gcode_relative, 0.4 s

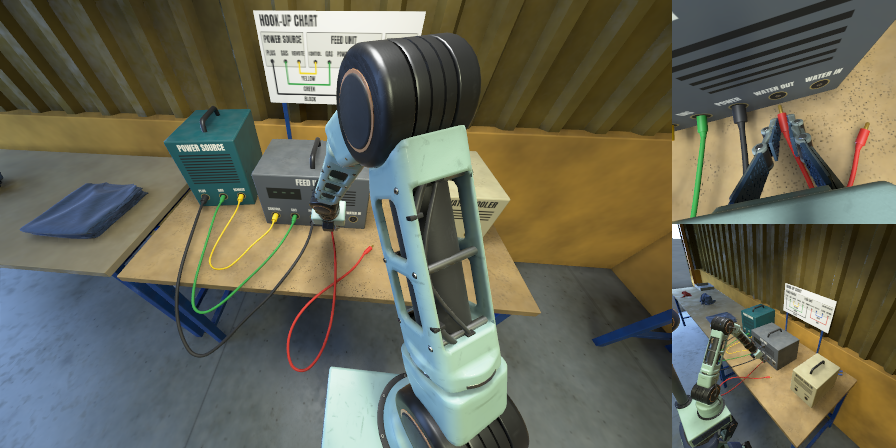R 547 210 75, 48 1 -88, 2 -100 0, 15. Base. Camera 0 143 662, 69 7 -72, 10 -100 0

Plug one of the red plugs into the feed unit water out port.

G91 G1 X13.4 Y-0.8 Z-1.4 A-0.1 B1.1 C-0.1 S0.3
